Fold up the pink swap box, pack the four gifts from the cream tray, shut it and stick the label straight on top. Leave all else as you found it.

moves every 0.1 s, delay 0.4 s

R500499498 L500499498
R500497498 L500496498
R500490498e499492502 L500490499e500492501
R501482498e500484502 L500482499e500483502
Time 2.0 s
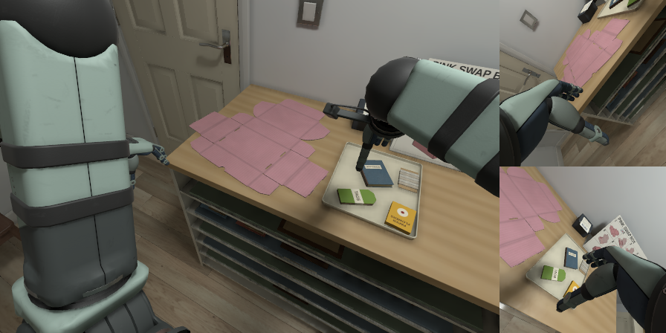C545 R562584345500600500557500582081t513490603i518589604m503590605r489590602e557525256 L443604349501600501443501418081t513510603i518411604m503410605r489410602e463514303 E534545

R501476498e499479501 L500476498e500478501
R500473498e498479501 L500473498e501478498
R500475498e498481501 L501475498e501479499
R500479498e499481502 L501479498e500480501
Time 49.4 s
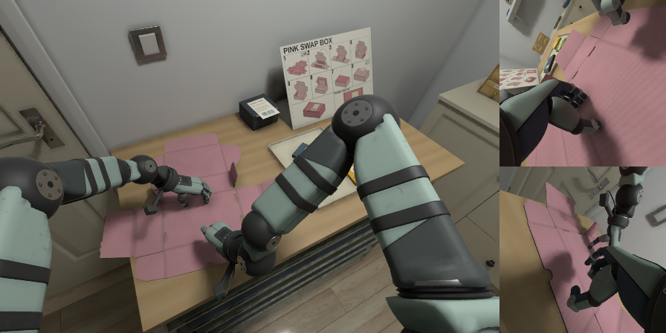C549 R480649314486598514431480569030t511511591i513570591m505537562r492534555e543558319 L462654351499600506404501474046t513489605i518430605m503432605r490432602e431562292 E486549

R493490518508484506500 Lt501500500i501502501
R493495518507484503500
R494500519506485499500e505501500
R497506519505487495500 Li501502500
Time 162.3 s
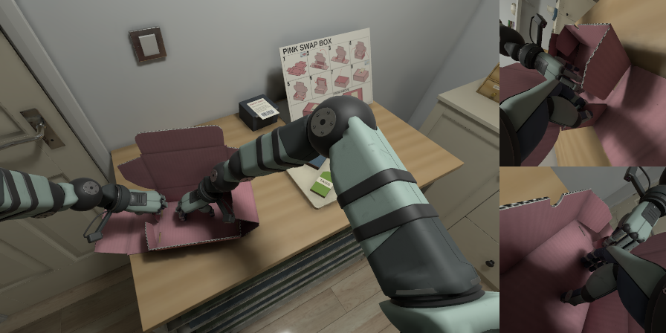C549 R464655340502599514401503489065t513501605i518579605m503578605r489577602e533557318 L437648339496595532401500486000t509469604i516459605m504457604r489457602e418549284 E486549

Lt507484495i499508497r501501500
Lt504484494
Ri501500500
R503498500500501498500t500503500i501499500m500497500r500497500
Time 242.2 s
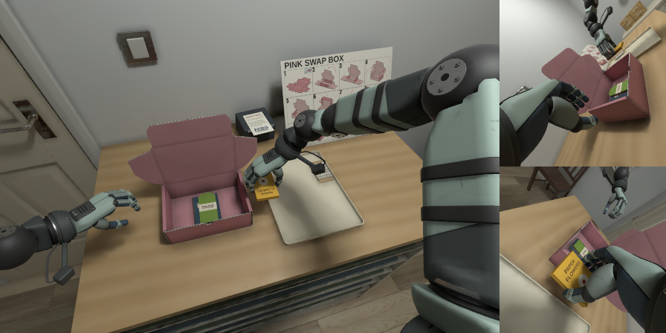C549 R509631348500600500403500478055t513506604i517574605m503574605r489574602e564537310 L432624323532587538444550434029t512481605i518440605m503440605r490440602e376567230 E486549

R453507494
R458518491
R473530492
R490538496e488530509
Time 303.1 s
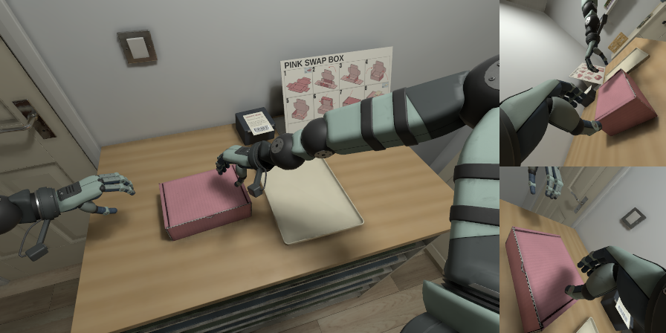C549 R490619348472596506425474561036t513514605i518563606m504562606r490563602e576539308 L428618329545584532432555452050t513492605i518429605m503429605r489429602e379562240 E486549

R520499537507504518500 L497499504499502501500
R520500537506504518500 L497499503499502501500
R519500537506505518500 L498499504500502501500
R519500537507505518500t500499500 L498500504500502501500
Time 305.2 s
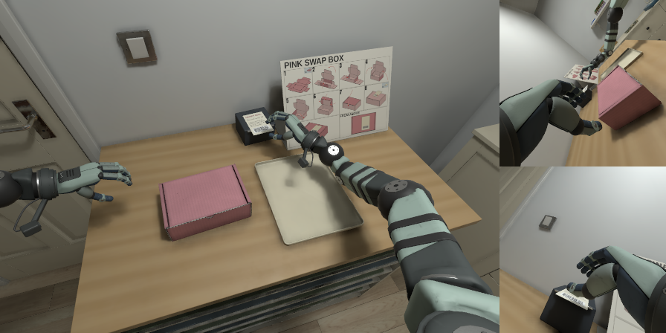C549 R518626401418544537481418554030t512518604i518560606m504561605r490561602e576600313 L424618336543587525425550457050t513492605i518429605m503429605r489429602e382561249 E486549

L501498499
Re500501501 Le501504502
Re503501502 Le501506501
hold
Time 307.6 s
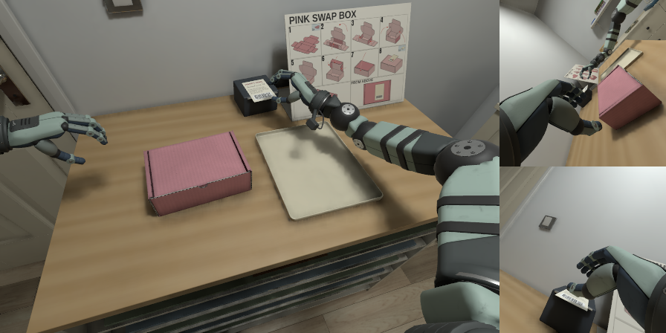C549 R518592401418544537480418554030t512518604i518560606m504561605r490561602e588573312 L423584336543587525425550457050t513492605i518429605m503429605r489429602e383548243 E486549

R498513502
R496525506
R496526507
R496521507
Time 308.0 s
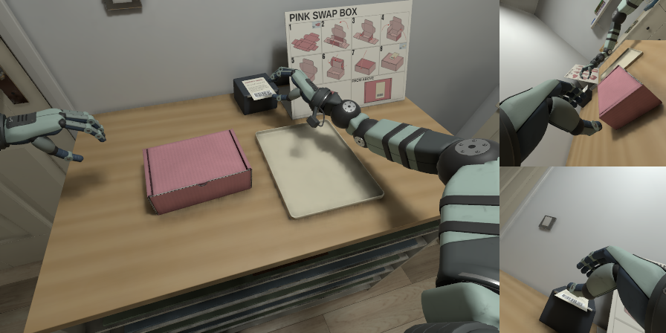C549 R518590401418544537481418554030t512518604i518560606m504561605r490561602e589572312 L423583336543587525425550457050t513492605i518429605m503429605r489429602e384548243 E486549

R497516506
R497513506
R496507510
R494502514
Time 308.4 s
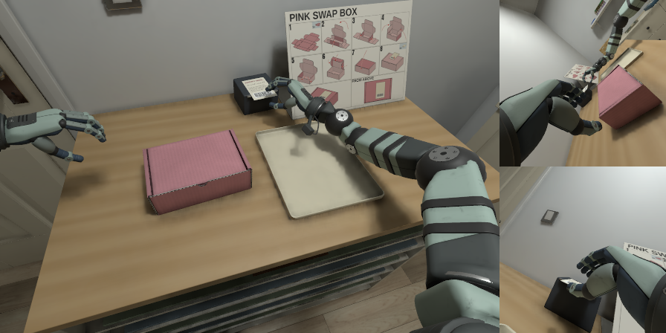C549 R516600403418544537480418554030t512518604i518560606m504561605r490561602e584579314 L423583336543587525425550457050t513492605i518429605m503429605r489429602e384548243 E486549

R494499515
R495499513
R497502507500500499500
hold
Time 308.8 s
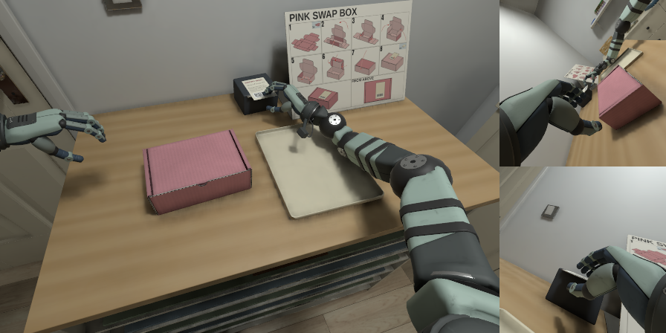C549 R515605408418544537480418554030t512518604i518560606m504561605r490561602e577586316 L423583336543587525425550457050t513492605i518429605m503429605r489429602e383548243 E486549

hold
hold
Rt500502500i500498500m500498500r500498500
Rt500505500i500494500m500495500r500495500
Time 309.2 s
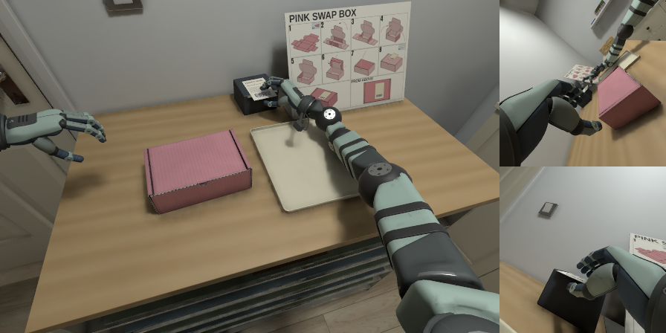C549 R513604414418544537480418553030t512518604i518560606m504561605r490561602e565593319 L423583337543587525425550457050t513492605i518429605m503429605r489429602e384548244 E486549

Rr500495500
Rt500504500i500494500m500495500r500494500
Rt500504500i500494500m500495500r500494500
Rt500504500i500494500m500495500r500494500
Rt500504500i500494500m500495500r500494500
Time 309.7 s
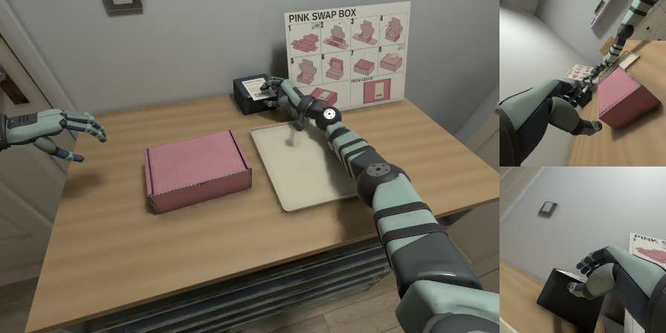C549 R513604414418544537480418553026t512520604i518558606m504559605r490560602e564594319 L423583337543587525425550457050t513492605i518429605m503429605r489429602e384548245 E486549

Rt500504500i500494500m500495500r500494500
Rt500504500i500494500m500495500r500496500
Rt500505500i500494500m500495500r500499499
Rt501500500m500495500 L501500501
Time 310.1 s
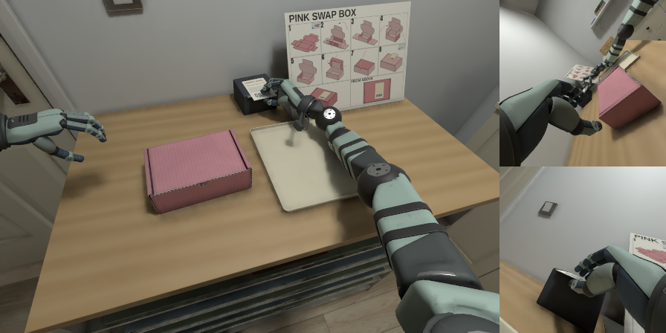C549 R513604414418544537480418553014t512525604i518551606m504552605r490552602e564594319 L423583337543587525425550457050t513492605i518429605m503429605r489429602e384548245 E486549

Rt501507498i500494498m500498499r500497499
Rt503523490i499488494m500494496r500496498
Rt505536481i498483490m500490494r500495498
R498504499t506537478i498481488m500488493r501493497 L501500501
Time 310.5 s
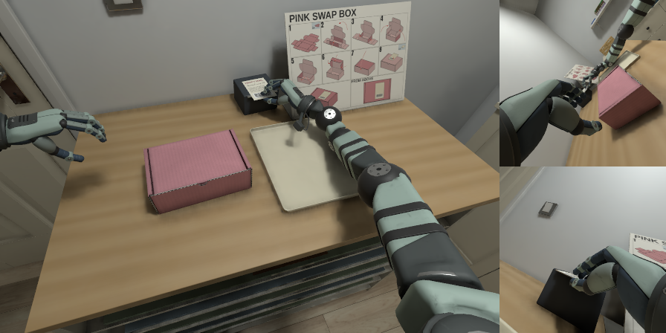C549 R513604414418544537480418553006t512527605i518544606m504546606r490550603e565594319 L423583337543587525425550457050t513492605i518429605m503429605r489429602e384548245 E486549

R499499496i498480488m501486493 L503501503
R501496493i498479487m502486492 L505501504
R503491491r500496499 L507500503
R503484488t507533480i498477486 L507499501500500500500
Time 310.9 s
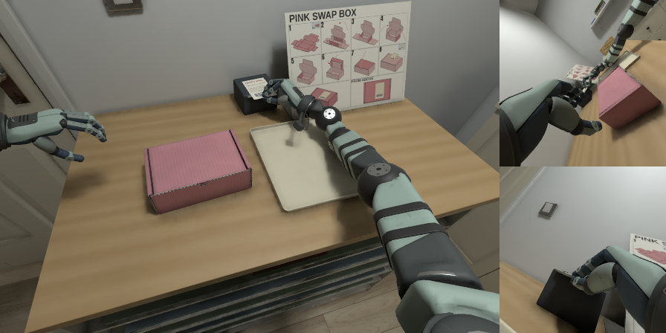C549 R513603414418544537480417553000t512531604i517538604m503546605r489549602e565593319 L423583337543587525425550457050t513492605i518429605m503429605r489429602e384548245 E486549

R504476488m500490495 L507499500
R502473491t505526486i498479488m499493497r500499500 L507499502
R494470493t504521490i498481489m499494497r500499500 L506501505
R487465491 L505502505
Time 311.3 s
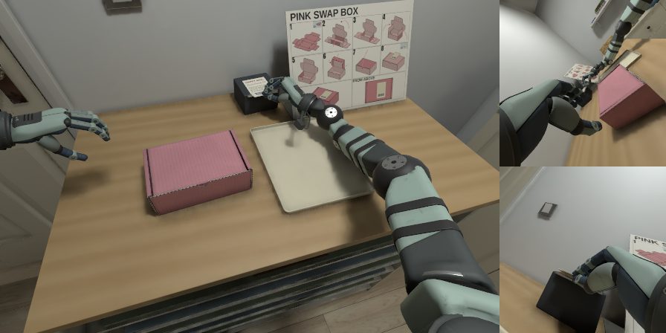C549 R513601411418544537480418554000t512534603i517539604m504543604r490546601e571587317 L425584337543587525425550457050t513492605i518429605m503429605r489429602e384548243 E486549

R484463486 L505501504
R486467479 L506500503
R491480464 L507500503
R495494451 L506501503
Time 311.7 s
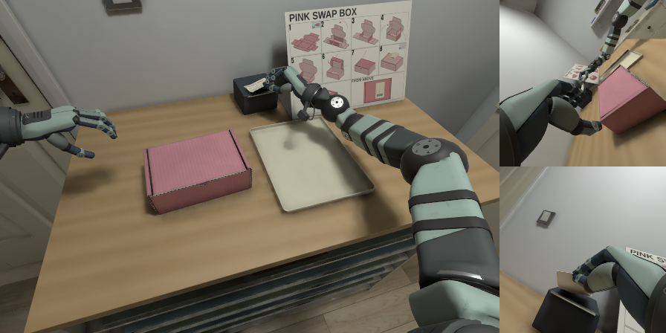C549 R514592409418544537480418554000t512535603i517541605m504543605r490544601e578575317 L427583339543587525425550457050t513492605i518429605m503429605r489429602e385548247 E486549

R497500445t505523488i498480489m501493496r500498500 L506501503
R496500444t505527485i497478487m501492495 L507501504
R495500444500500500500t506530482i497476485m501491495r501497499e525499480 L506500504
R495501445t506531480i497474483m500490494r501497499e524503480 L505500503
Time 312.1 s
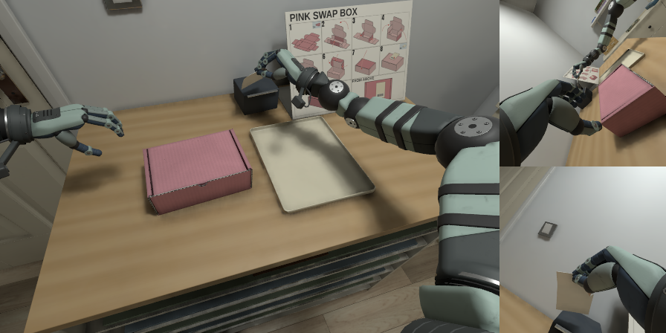C549 R508578401418544537480418554000t512534603i518540605m503543605r490543601e586561312 L430584341543587525425550457050t513492605i518429605m503429605r489429602e386548249 E486549

R495501446t506532481r501496498 L506501503
R492501450 L507501504
R483503464 L506501504
R473505481 L505501504
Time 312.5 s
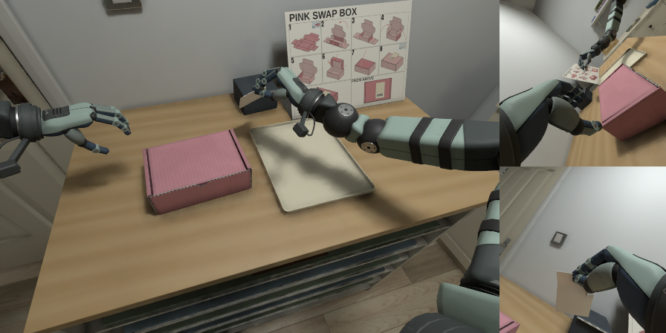C549 R506578375419544538480418554000t512534603i518540605m505543604r490542601e599557302 L433585344543587525425550457050t513492605i518429605m503429605r489429602e387548252 E486549

R468506488t506529483i497475484m498491495r500497499 L505501504
R468507488t505522489i497478488m498493497r500498499 L505501504
R468506487500500501500i497479488 L506500503
R469505487 L506500503
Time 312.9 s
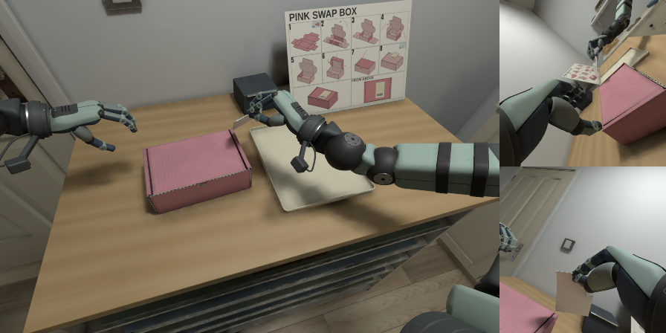C549 R501578355419544538480418553000t512535603i518540605m506543604r490542601e604558298 L435585346543587525425550457050t513492605i518429605m503429605r489429602e388548254 E486549

R469505487m501494497 L506500503
R471505488 L506501503
R483503493 L504500501
R495501497500500500500
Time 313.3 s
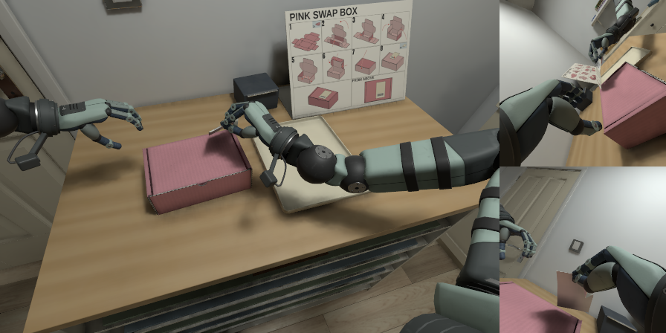C549 R487582350418544538480418554000t512534603i518539605m503543605r490542601e593557307 L438585348543587525425550457050t513492605i518429605m503429605r489429602e390548256 E486549

hold
L501499499
hold
hold
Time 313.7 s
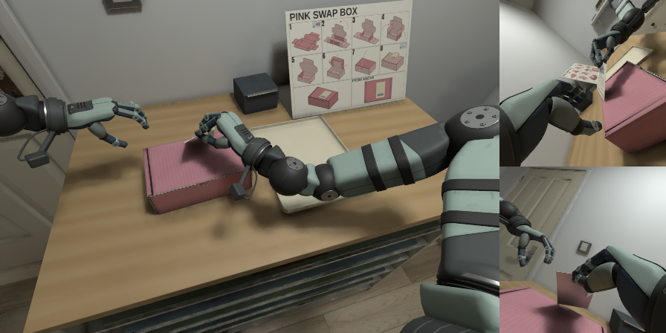C549 R476584346418544538481418554000t512534603i518539605m504543605r490542601e582558313 L440586349543587525425550457050t513492605i518429605m503429605r489429602e391548258 E486549

R500500500
R501500500
hold
hold
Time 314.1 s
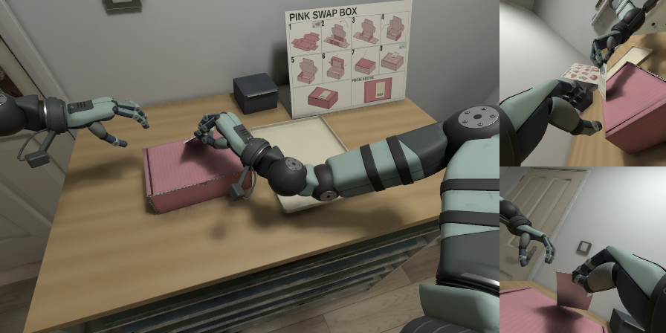C549 R476584346418544537481418554000t512534603i518539605m505543605r490542601e582558313 L440586350543587525425550457050t513492605i518429605m503429605r489429602e391548258 E486549

hold
R500505502500498500500 L508500501
R500510503500497500500 L515501504
R502512499 L518502505
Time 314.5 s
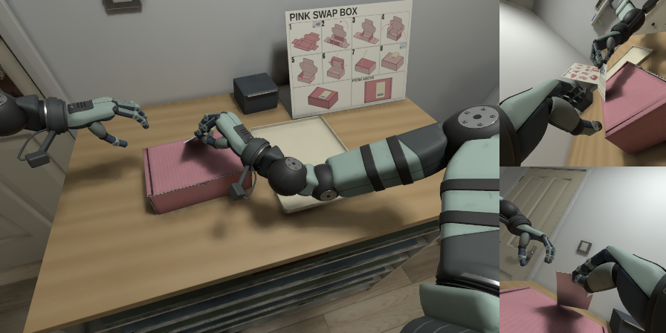C549 R476584346418544537481418554000t512534603i518539605m505543605r490542601e582558313 L440586349543587525425550457050t513492605i518429605m503429605r489429602e391548258 E486549

R504512493 L517501505
R504512490 L517500505
R503512490 L517500505
R503513491t506523489i497479487m499495497r500498499 L517501505
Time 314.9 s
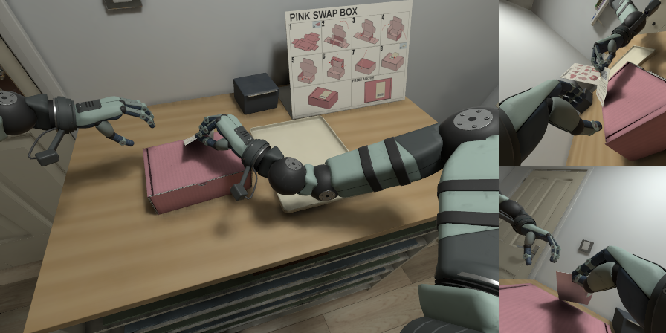C549 R476587347417544535479418553000t512534603i518539605m505543605r490542601e582559314 L444586351543587525425550457050t513492605i518429605m503429605r489429602e392548260 E486549

R503513493 L517502505
R502513493 L517502505
R502513494e500515502 L516501504
R501508496 L510500502
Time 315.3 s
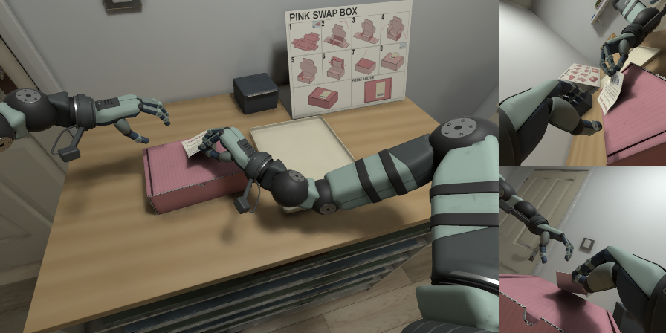C549 R477592344417544535479418553000t512534603i518539605m505543605r490542601e581564315 L451587354543587525425550457050t513492605i518429605m503429605r489429602e395547263 E486549

Rt506526486i497477485m501494497r501497498
Rt506523489i497479487m501495498r501497499 L500499499
hold
hold
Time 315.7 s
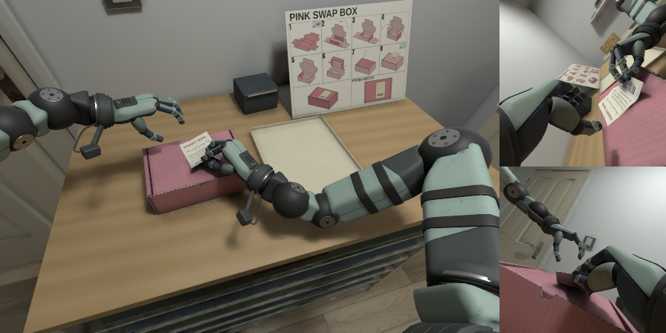C549 R478598341417544535479418553000t512533603i518539605m503543605r489542601e581570316 L458588356544587525425550457050t513492605i518429605m503429605r489429602e398547267 E486549

hold
R500500497500504500500
R499500496500508500500
R498500496500510500500t506525488i497477486r500496498
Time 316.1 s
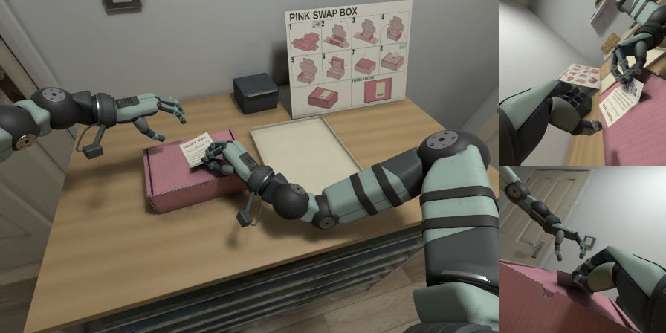C549 R478598341417544535479418553000t513533603i518539604m504543605r490542601e581571316 L458588356544587525425550457050t513492605i518429605m503429605r489429602e398547268 E486549

R498499496500509500500t505523489i497478487e488521505
R499500497500505500500t506524488i497477486
R500500498500502500500t506523489i497478487m500496498r501496498
hold
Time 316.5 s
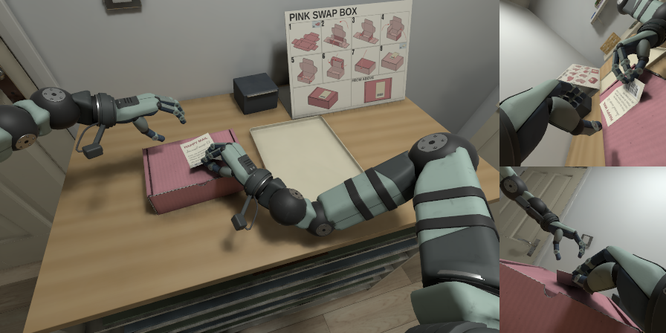C549 R478598341420544542483418555000t513533603i518539604m504543605r490542601e579574316 L458588356544587525425550457050t513492605i518429605m503429605r489429602e398547267 E486549

hold
hold
hold
R501499498
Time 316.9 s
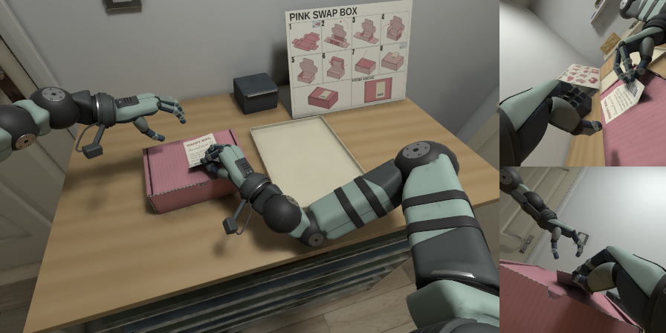C549 R477598340423544547487418556000t513533604i518539604m504543605r489542601e576579318 L458588356544587525425550457050t513492605i518429605m503429605r489429602e398547267 E486549

hold
hold
R500500498
hold
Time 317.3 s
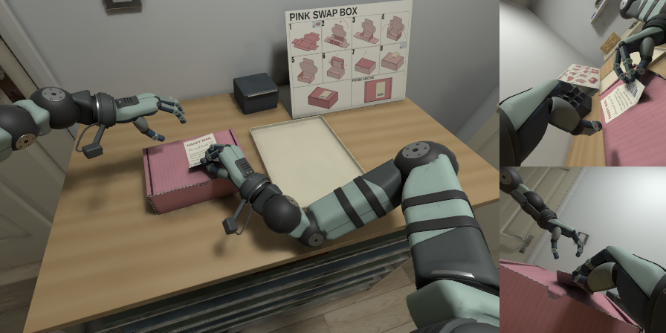C549 R477598340423544547487418556000t513533604i518539604m504543605r490542601e576579318 L458588356544587525425550457050t513492605i518429605m503429605r489429602e398547267 E486549

hold
L520503506
L538508513
L542512515
